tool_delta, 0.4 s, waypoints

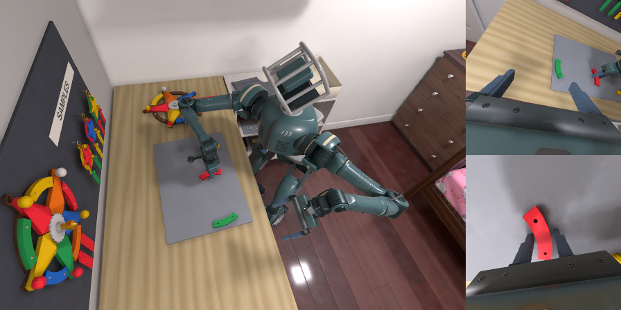R -59 1057 663, 1 100 0, -39 0 92, 39. L 218 864 344, -76 64 -10, -24 -12 96, 110. Base. Camera 1077, 4 81 59, 100 -5 0

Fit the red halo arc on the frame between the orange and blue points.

R500500502500500500461 L500500500499499500500 B500500500
